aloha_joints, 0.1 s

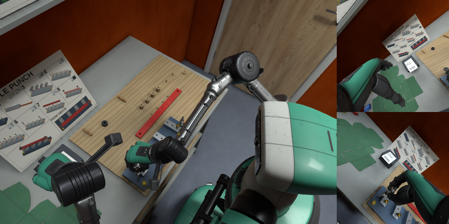R joints 135 1 -103 99 85 -68 88, 426 167 1018, 0 1 -100, 97 25 0, 8, tips 15 35 125, 25 56 126, 6 59 126, -10 43 57, -21 41 52. L joints 103 60 -41 96 75 -110 26, 491 339 1221, 0 0 -100, -100 0 0, 96, tips 15 12 123, 21 -106 124, 4 -106 125, -13 -107 122, -28 -104 102. Torso joints 207. Base. Camera 228 393 1813, 25 -50 -83, -83 -55 8
[1.806, 1.050, -0.712, 1.675, 1.316, -1.926, 0.457, 1.00, 0.015, 0.012, 0.123, 0.021, -0.106, 0.124, 0.004, -0.106, 0.125, -0.013, -0.107, 0.122, -0.028, -0.104, 0.102, 2.351, 0.016, -1.797, 1.734, 1.487, -1.192, 1.537, 0.08, 0.015, 0.035, 0.125, 0.025, 0.056, 0.126, 0.006, 0.059, 0.126, -0.010, 0.043, 0.057, -0.021, 0.041, 0.052, 0.207, 0.000, 0.000, 0.000]

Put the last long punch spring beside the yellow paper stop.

[1.805, 1.051, -0.711, 1.675, 1.316, -1.925, 0.457, 1.00, 0.015, 0.012, 0.123, 0.021, -0.106, 0.124, 0.004, -0.106, 0.125, -0.013, -0.107, 0.122, -0.028, -0.104, 0.102, 2.325, 0.039, -1.803, 1.754, 1.469, -1.158, 1.560, 0.00, 0.016, 0.044, 0.122, 0.023, 0.050, 0.124, 0.006, 0.056, 0.125, -0.011, 0.043, 0.057, -0.021, 0.041, 0.052, 0.207, 0.000, 0.000, 0.000]
